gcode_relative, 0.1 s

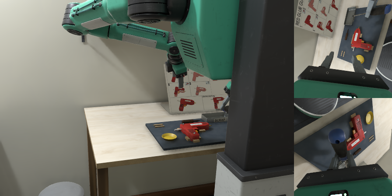R 437 -234 131, 24 41 -88, 26 85 46, 25. L 454 3 280, 51 -29 -81, -86 -7 -51, 60. Base. Camera -686 462 562, 92 -26 -29, -27 -96 1

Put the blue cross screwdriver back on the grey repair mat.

T1 G91 G1 X0.2 Y-6.0 Z-2.3 A-2.6 B-1.3 C2.5 S0.0
